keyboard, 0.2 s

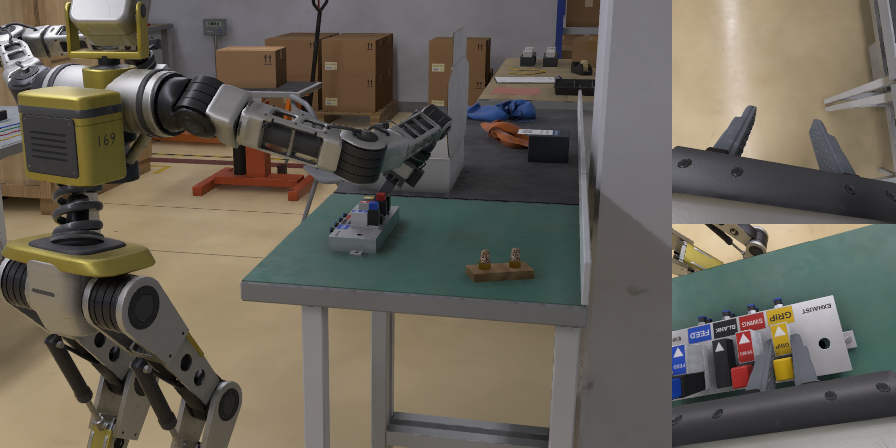R 80 486 1889, -55 83 13, 24 0 97, 18. L -415 334 2206, 26 87 43, 85 0 -52, 64. Base. Camera 1340, 0 27 96, 100 1 0

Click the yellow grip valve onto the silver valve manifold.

R> z15
